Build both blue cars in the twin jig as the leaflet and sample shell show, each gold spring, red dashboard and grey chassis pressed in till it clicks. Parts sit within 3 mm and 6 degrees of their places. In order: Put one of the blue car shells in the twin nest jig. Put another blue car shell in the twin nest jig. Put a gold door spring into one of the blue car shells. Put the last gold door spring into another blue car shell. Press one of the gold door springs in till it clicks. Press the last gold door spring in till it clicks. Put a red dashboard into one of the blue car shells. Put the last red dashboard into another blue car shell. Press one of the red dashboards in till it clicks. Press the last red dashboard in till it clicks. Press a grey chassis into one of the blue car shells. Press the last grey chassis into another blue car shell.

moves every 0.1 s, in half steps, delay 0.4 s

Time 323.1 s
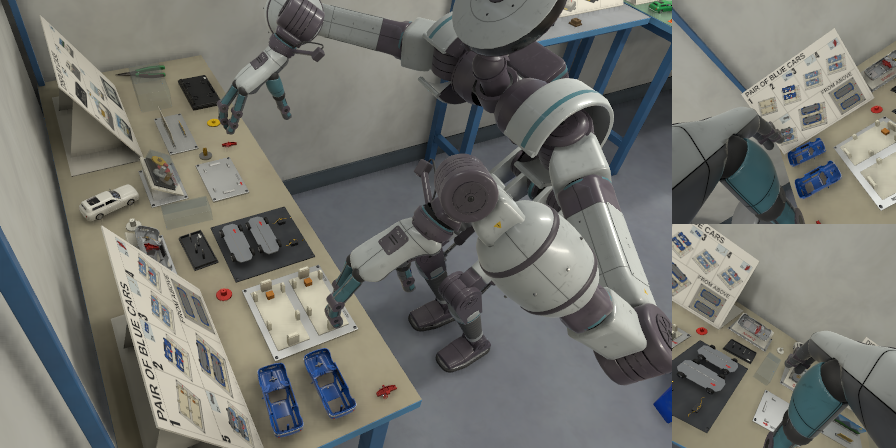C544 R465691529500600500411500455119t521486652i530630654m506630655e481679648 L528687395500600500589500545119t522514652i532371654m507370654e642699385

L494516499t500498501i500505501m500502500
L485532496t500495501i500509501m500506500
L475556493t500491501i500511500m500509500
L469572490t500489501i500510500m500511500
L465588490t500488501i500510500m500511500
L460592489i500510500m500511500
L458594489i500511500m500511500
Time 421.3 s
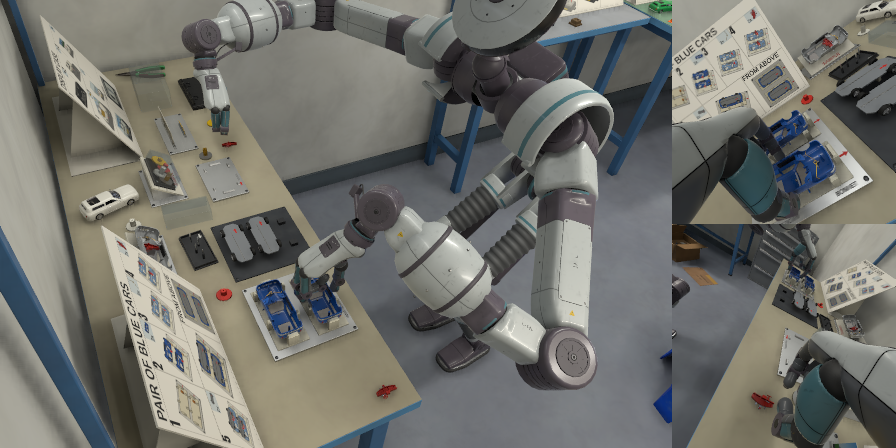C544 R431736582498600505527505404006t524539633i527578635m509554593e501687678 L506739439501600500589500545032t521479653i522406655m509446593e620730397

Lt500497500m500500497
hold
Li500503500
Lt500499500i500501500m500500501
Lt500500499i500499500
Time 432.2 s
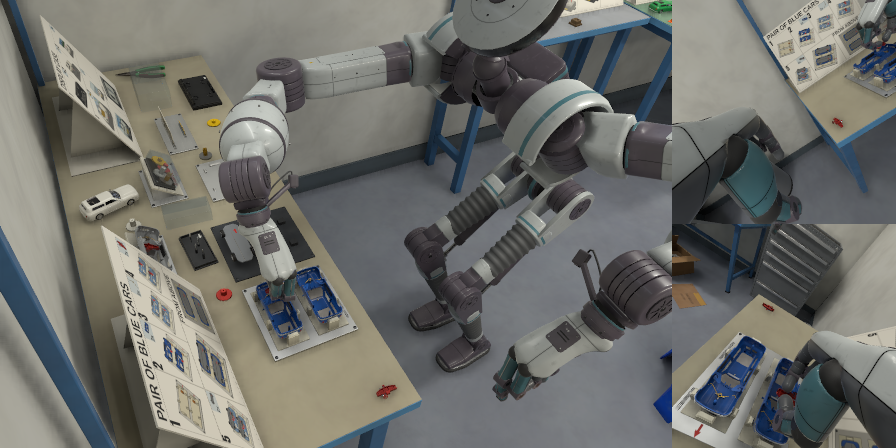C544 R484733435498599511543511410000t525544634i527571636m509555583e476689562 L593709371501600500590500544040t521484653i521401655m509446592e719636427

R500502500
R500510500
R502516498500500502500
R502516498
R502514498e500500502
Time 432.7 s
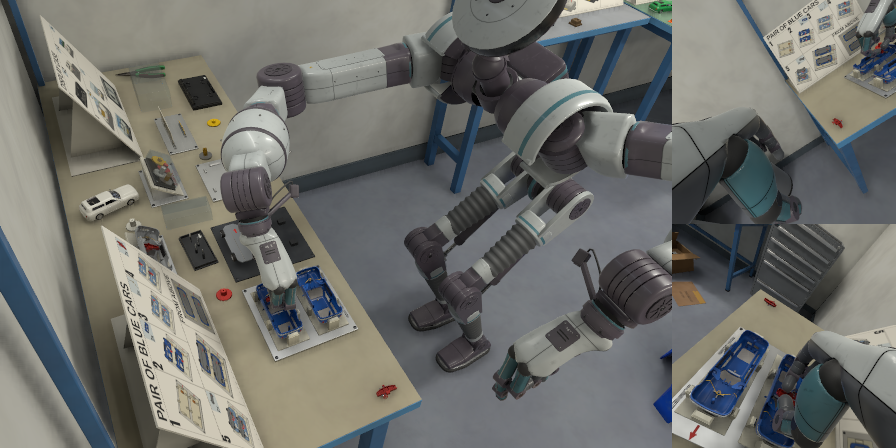C544 R484737434497599510543510410000t525544634i527571636m509555583e476692562 L593709371500600500590500544040t521484653i521401655m509446592e719636427

R500512500
R498510500
R498508502
R499504504
hold
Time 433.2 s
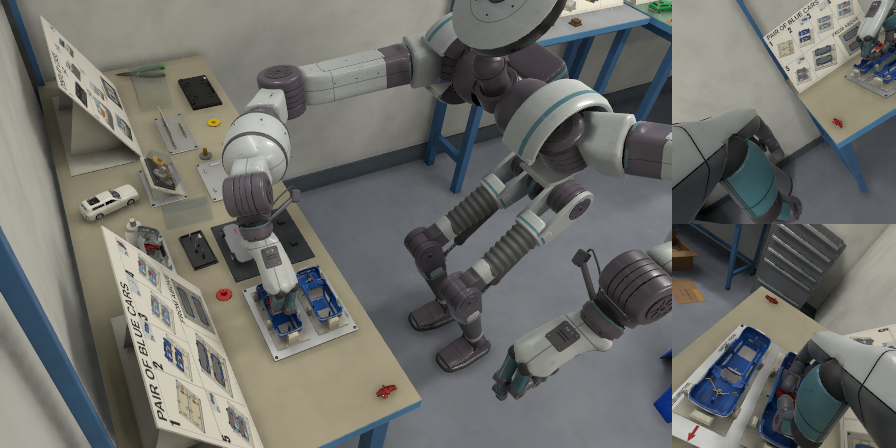C544 R484741434497599510542511410000t525544634i527571636m509555583e476693562 L593709371500600500590500544040t521484653i521401655m509446592e719636427

hold
R500502500
hold
hold
hold
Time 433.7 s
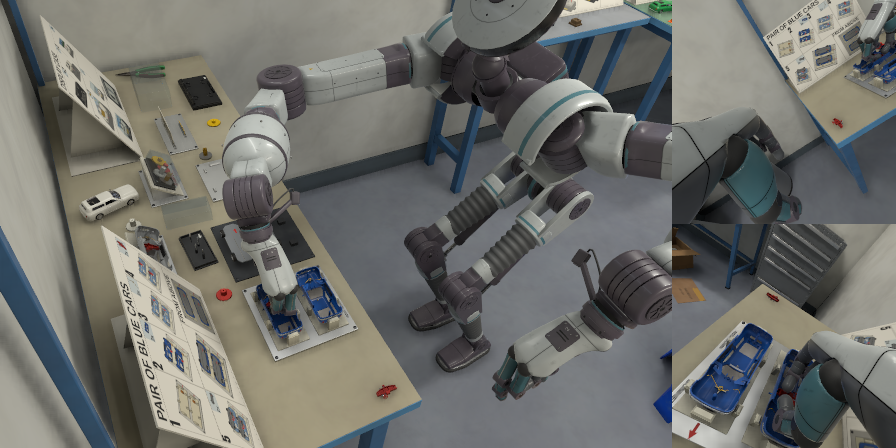C544 R484742435497599510542511410000t525544634i527571636m509555583e476693562 L593709371500600500590500544040t521484653i521401655m509446592e719636427

hold
Rt500502499i500499500
Rt501500500i500499500
Rt500499500i500501500
hold
Rt500498500i500502500
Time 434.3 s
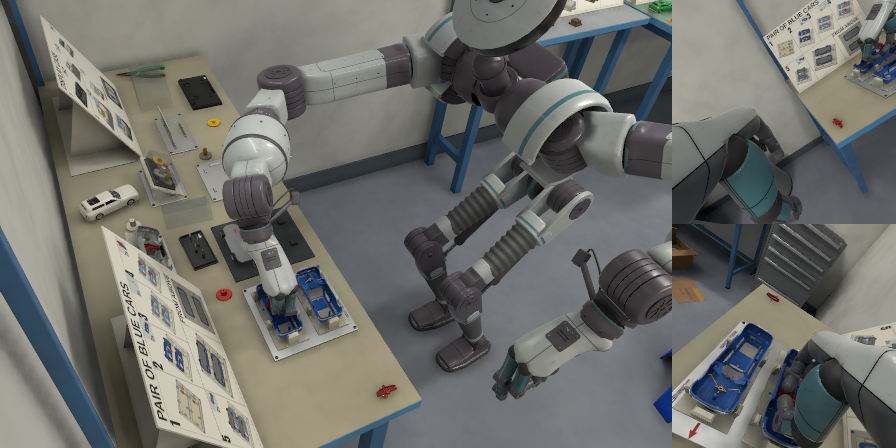C544 R484742435497599510542511410000t525544634i527571636m509555583e476693562 L593709371500600500590500544040t521484653i521401655m509446592e719636427

Rt500498500i500502500
Rt500497500i500502500
hold
hold
hold
hold
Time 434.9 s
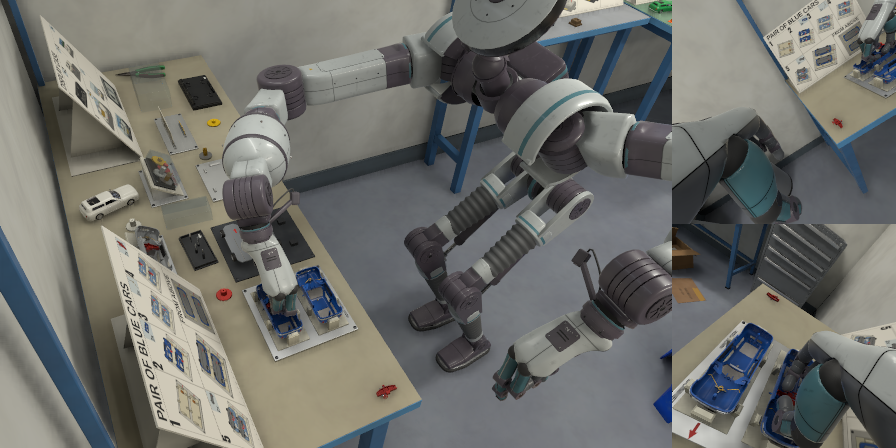C544 R484742435497599510542511410001t525542634i527573636m509555583e476693562 L593709371500600500590500544040t521484653i521401655m509446592e719636427

hold
R500492500t500498500i499503500m500500501
R500484500i499504500m500500505
R500474500t499499500m500500507
R500464498m500500507
R505442493m500500505e499468494
R516430486498502500500e500458486
R544446462e510466465
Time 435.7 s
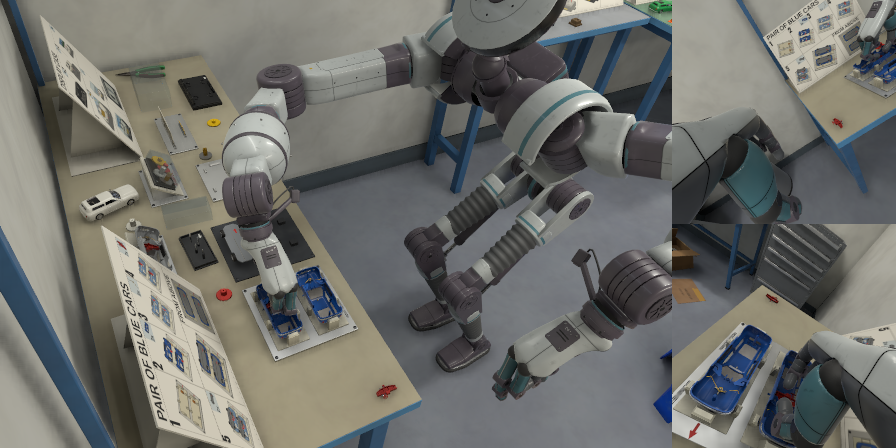C544 R484740435497599510542511410006t525539634i526577636m509554586e476693562 L593709371500600500590500544040t521484653i521401655m509446592e719636427

R569472439m500500501e521482441
R585494423498500498500e527492428
R587498421e530492432
R587500423496502499500
R588498425
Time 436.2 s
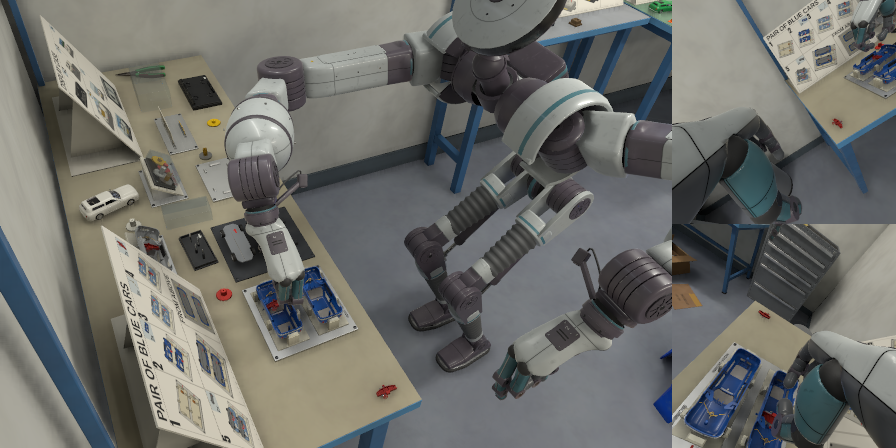C544 R489727430497600509542510410007t524539634i526578636m509554592e477685559 L593708372500600500590500544040t521484653i521401655m509446592e719636426

R588500425496502500500e540490431
R587500423e542464432
R585500423496502500500e546462430
R586502425e552482429
R578518432e552504433
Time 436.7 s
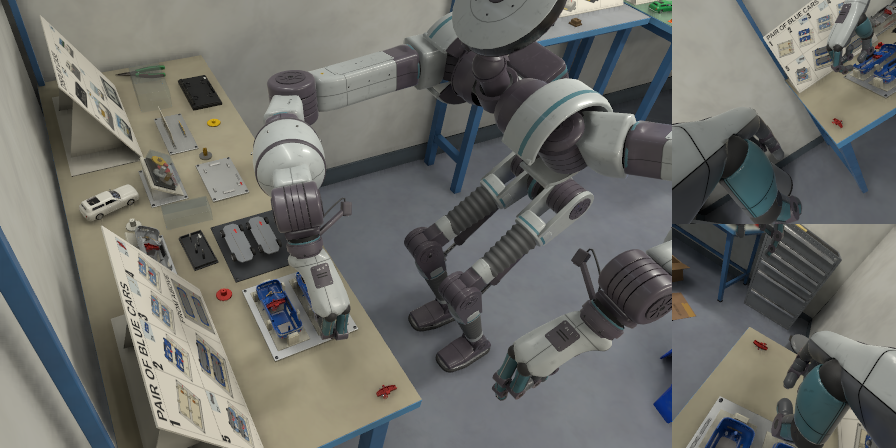C544 R511727409498600508541508409007t524539634i526578636m509554593e485684540 L593709371501600500590499544040t521484653i521401655m509446592e719636426

R565534442496500500500e544516450
R540556463e527530473
R516566484e511536491
R502564498e500536504
R498546500e499526504
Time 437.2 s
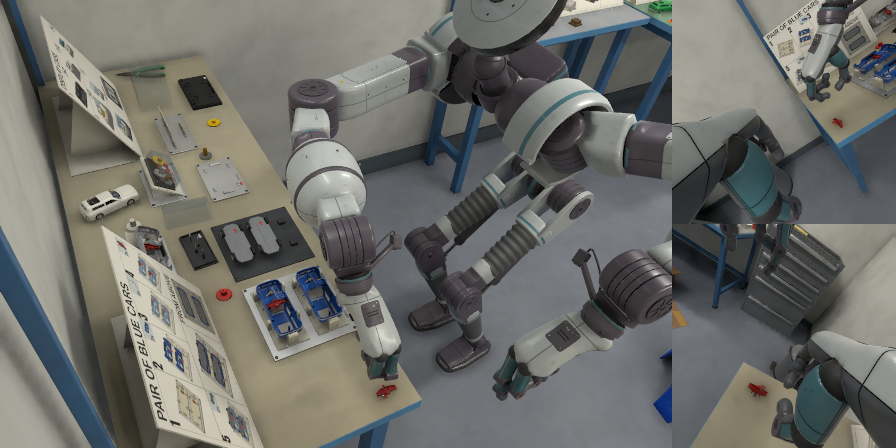C544 R533729390498600507540507409007t524539634i526578636m509554593e498679521 L593709371501600500590499544040t521484653i521401655m509446592e719636426

R500524500e499514504
R500510500e499504504
hold
hold
R513508506
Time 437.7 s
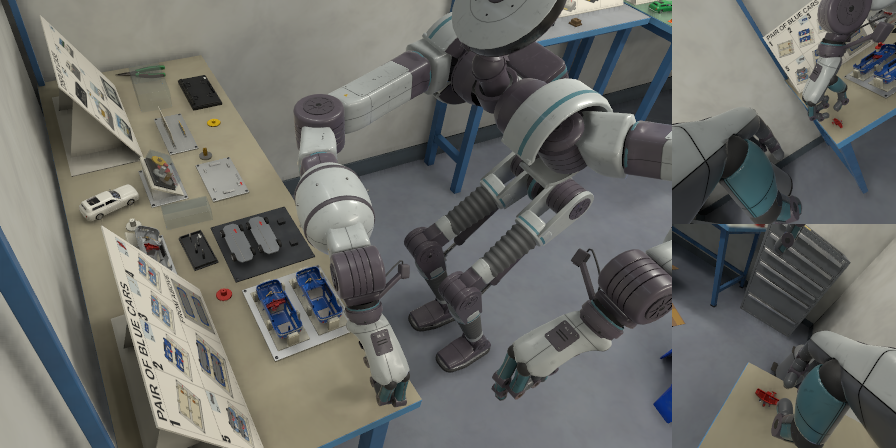C544 R536743387498600505540506408007t524539634i526578636m509554593e502686517 L592709371500600500590500544040t521484653i521401655m509446592e719636427

R524518511500502498500
R528526513
R520528512
R513526506
R504522501
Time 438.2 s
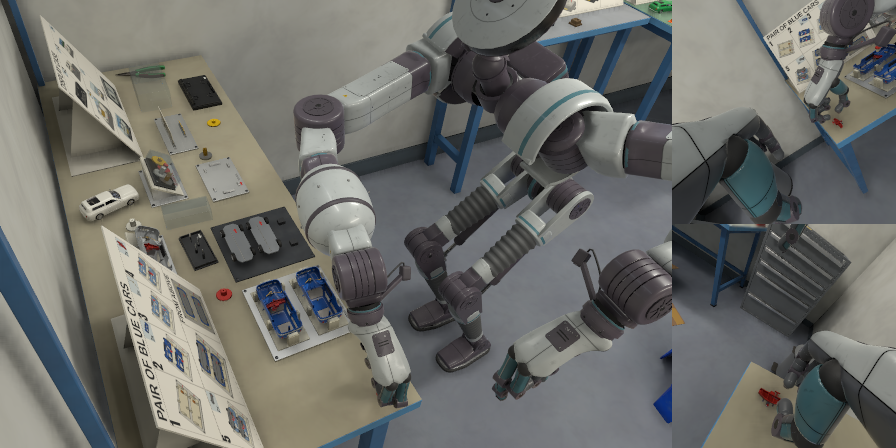C544 R538744388498600505540506408007t524539634i526578636m509554593e502687517 L593709371500600500590500544040t521484653i521401655m509446592e719636427

R502512500
hold
hold
R500500500
Rt500502500i500498500
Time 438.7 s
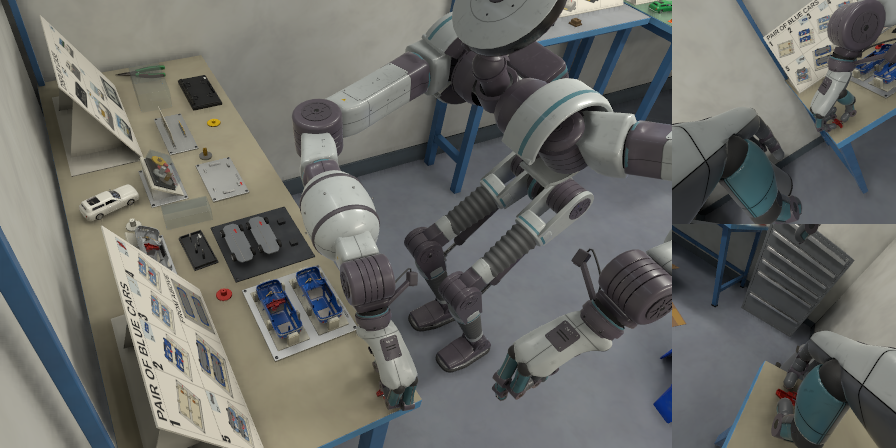C544 R542750389499600505539505408007t524539634i526578636m509554593e501690518 L593709371500600500590500544040t521484653i521401655m509446592e719636427

Rt500505500i501494500
hold
Rt500504500i501494500
Rt500503500i501494500
Rt500503500i501494500
Rt500500499i500499499
Rt500502497i500498497m500500497
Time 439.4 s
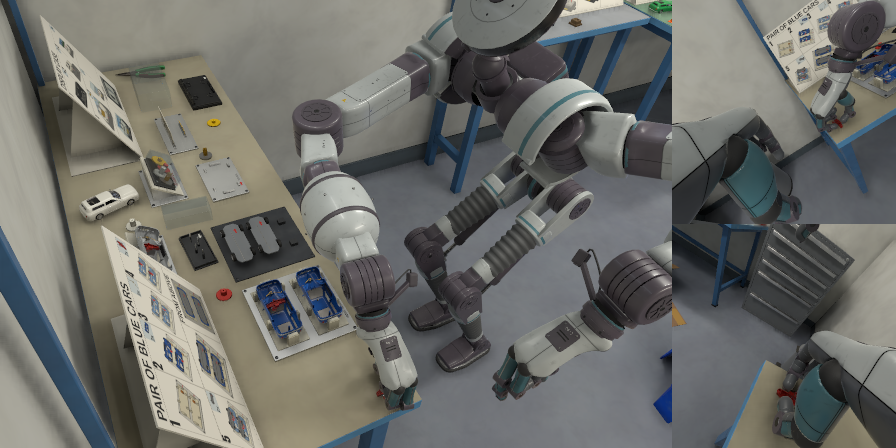C544 R542750389499600505539505408001t524543634i527573636m509554593e501691518 L593709371500600500590500544040t521484653i521401655m509446592e719636427

Rt501502497m500499496
Rt501504498i501496498
Ri501496499m500500496
Rm500500496
Rt501504499i500497499
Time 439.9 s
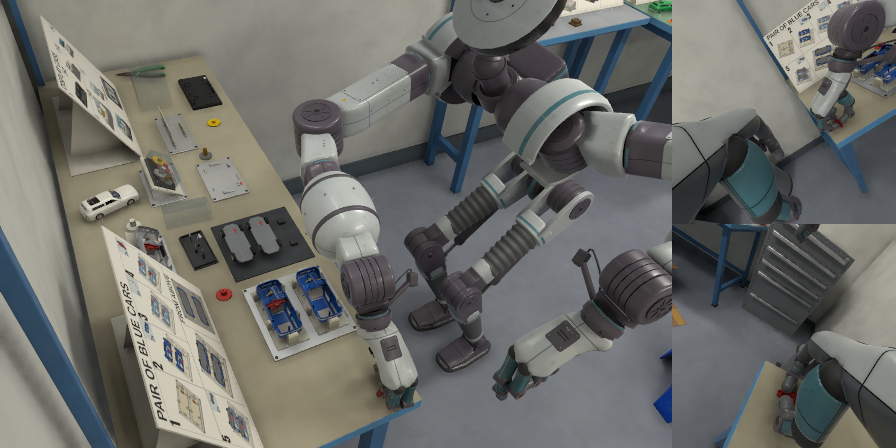C544 R542750389499600505539505408000t524543634i527570636m509554592e501691518 L593709371500600500590500544040t521484653i521401655m509446592e719636427

R500498500m500501498
R500486500
R500470500e498476498
R500446500
R498428502
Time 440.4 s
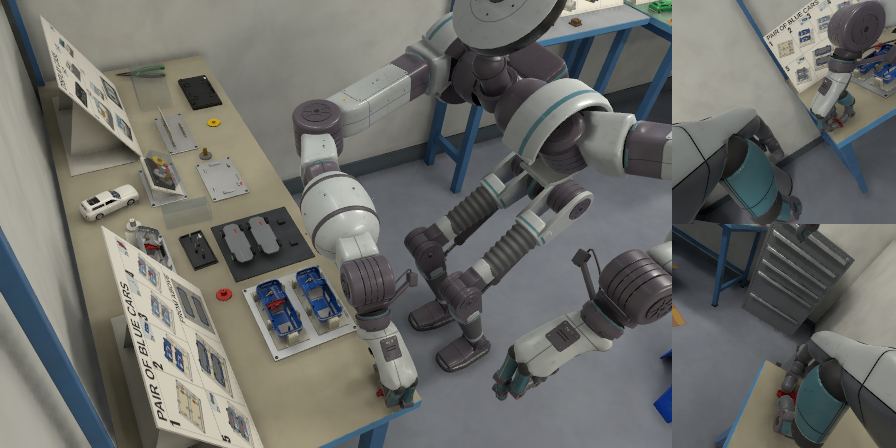C544 R542750389499600505539505408000t524543634i528570636m509554586e501691518 L593709371500600500590500544040t521484653i521401655m509446592e719636427

R491412511
R481408525e480446519
R462434551502500502500
R447466577
R437492592504498500500e438498586
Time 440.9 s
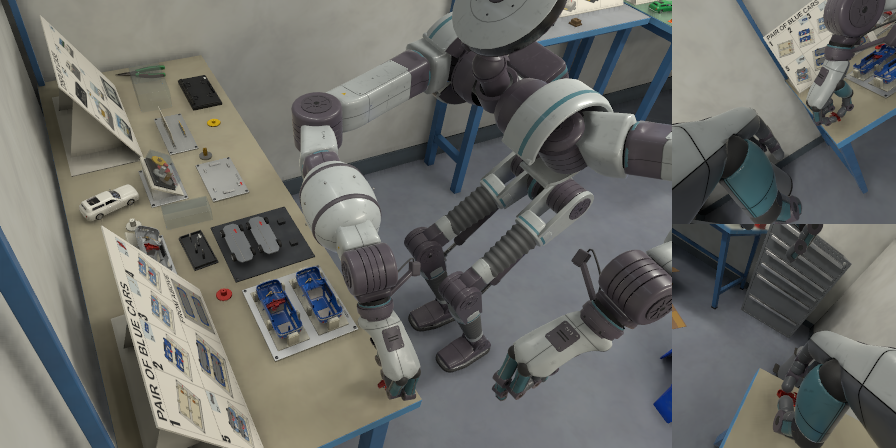C544 R542741389499600505539505408000t524543634i527570636m509555585e500685519 L593709371500600500590500544040t521484653i521401655m509446592e719636427

R433500595504498500500e441500592
R433502595e446500589
R435502595504498500500m500500499e452504588
R437502596506498499500e457504592
R435502595e461504593
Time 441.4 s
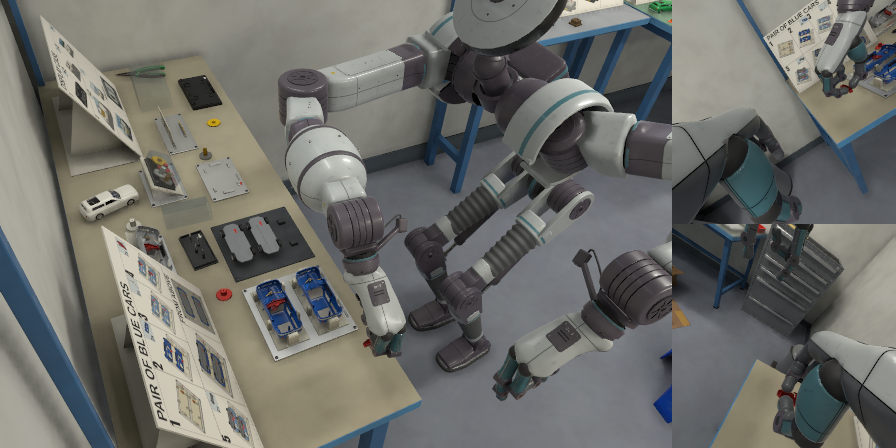C544 R532726404497600505539506408000t524543634i527570636m509555585e490677532 L593709371500600500590500544040t521484653i521401655m509446592e719636427

R435504595504498501500m500500499e467504589
R439510590e471508590
R450530573504498500500
R464552553
R481558526
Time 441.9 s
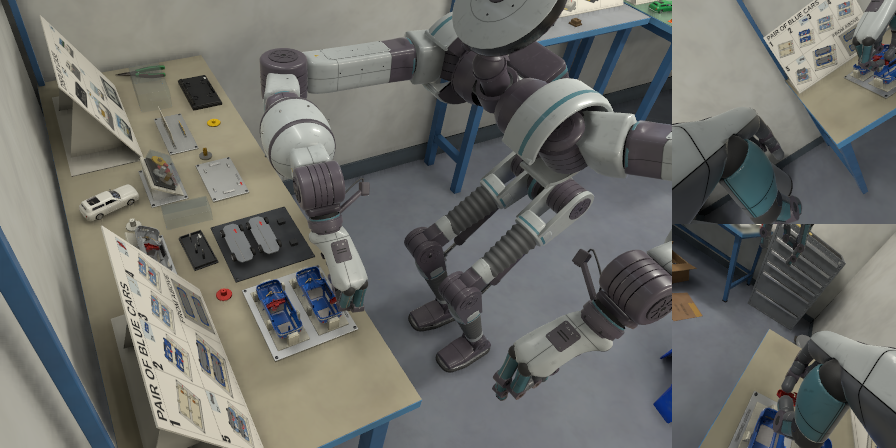C544 R516726428497600507541508409000t524543634i527570636m509555584e478677556 L593709371500600500590500544040t521484653i521401655m509446592e719636427

R493544509
R500524500502500502500m500500501
hold
hold
hold
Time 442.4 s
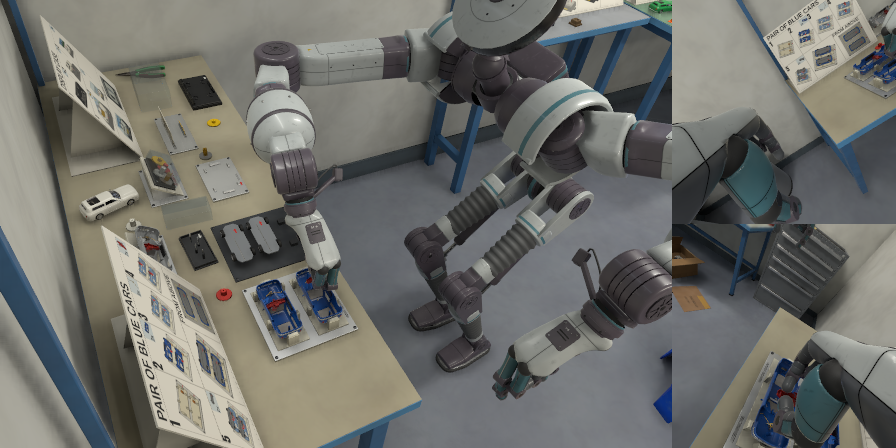C544 R504735445496600509541509409000t524543634i527570636m509555583e473683573 L593709371500600500590500544040t521484653i521401655m509446592e719636427

R502510500
R502518498e500504500
R502522498e500504500
R500516500
R500510502
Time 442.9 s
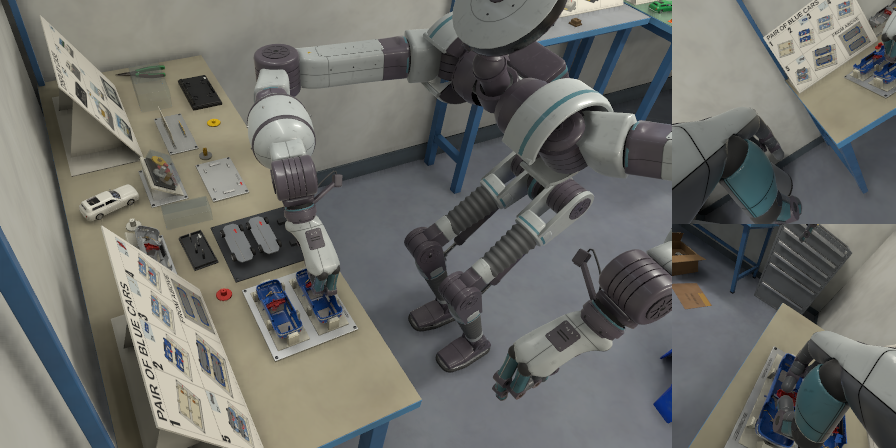C544 R504738445496599510541511410000t524543634i527570636m509555584e473685572 L593709371500600500590500544040t521484653i521401655m509446592e719636427

R498506502
hold
hold
hold
Rt500502499i500499500
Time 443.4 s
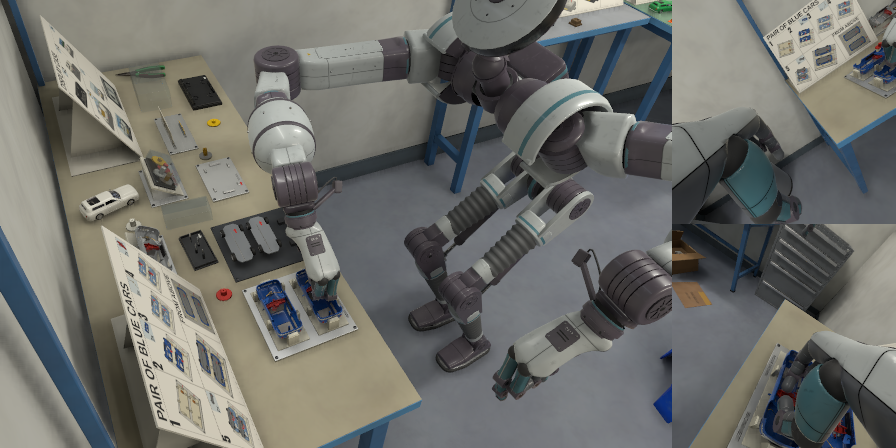C544 R505742445496599510541511410000t524543634i527570636m509555584e473686572 L593709371500600500590500544040t521484653i521401655m509446592e719636427

Rt500501500i500499500
Rt500499500i500501500
hold
Rt500498500i500502500
Rt500498500i500502500
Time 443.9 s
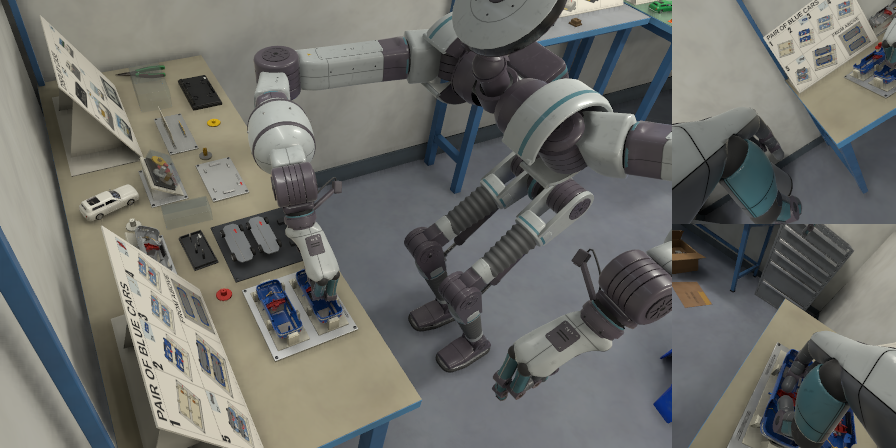C544 R505742445496599510541511410000t524543634i527570636m509555584e473686572 L593709371500600500590500544040t521484653i521401655m509446592e719636427

Rt500497500i499503500
hold
Rt500500499i499503500m500500504
Rt500502499m500499506
Ri500501499m500500507
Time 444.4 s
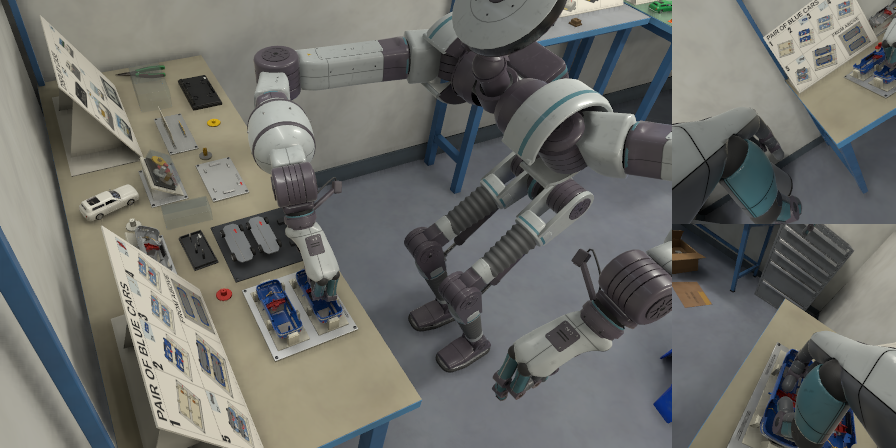C544 R505742445496599510541511410002t524541634i527572636m509555584e473686572 L593709371500600500590500544040t521484653i521401655m509446592e719636427

hold
Rm500500503
hold
hold
R500494502
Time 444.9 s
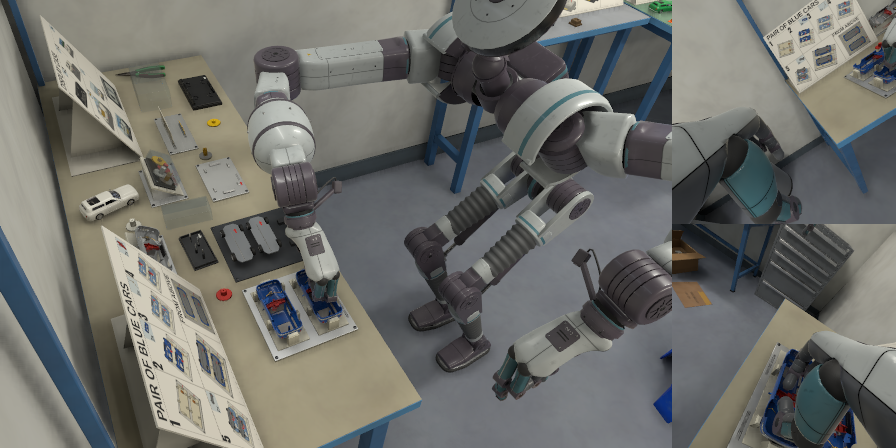C544 R505742445496599510541511410003t524541633i527575636m509554591e473686572 L593709371500600500590500544040t521484653i521401655m509446592e719636427

R500488502
R500480500
R500474498
R500464498
R500456500
R500458502
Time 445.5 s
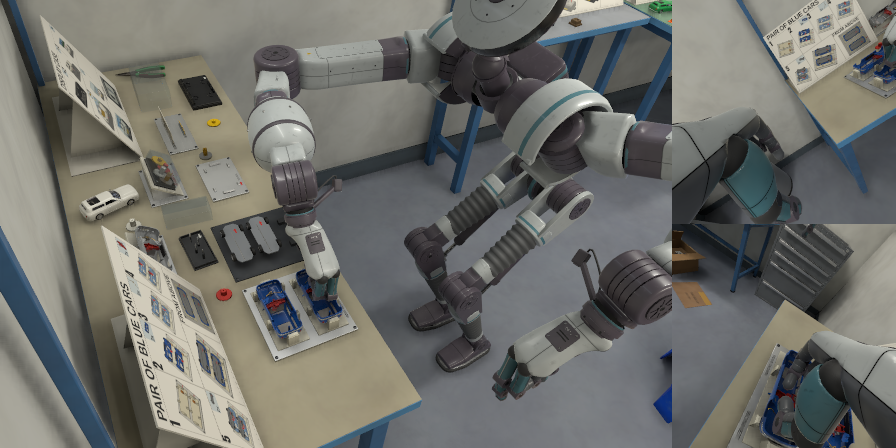C544 R505741445496599510541511410003t524541633i527575635m509554593e473686573 L593709371500600500590500544040t521484653i521401655m509446592e719636427

R500466500e500476498
R500482500
hold
R500502500500500500500
R500500500
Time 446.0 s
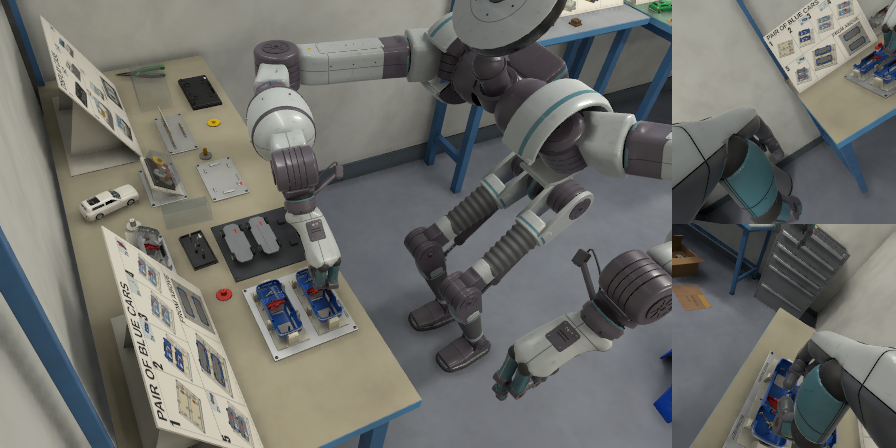C544 R505731445496599509541510410003t524541633i527575635m509554593e473682572 L593709371500600500590500544040t521484653i521401655m509446592e719636427

Ri500501501
Rt515507503i499513507m499500507
Rt543525499i496540513m498514539
Rt557546486i501576501m496567562
Rt546561469i508584481m498621536
Rt514564458i513561473m500621494
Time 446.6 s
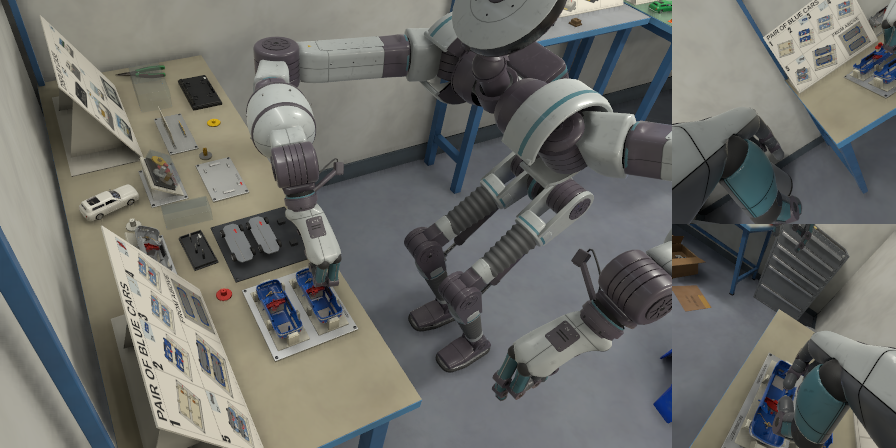C544 R505730445495599509541511410003t524541633i527575635m509554593e473680572 L593709371500600500590500544040t521484653i521401655m509446592e719636427

Rt492547465i511528480m501575470
Rt494522479i505504497m501514490
Rt494503499i498489511m500491508
Rt496482512i490452531m499445526
Rt484464519i488415533m500394501
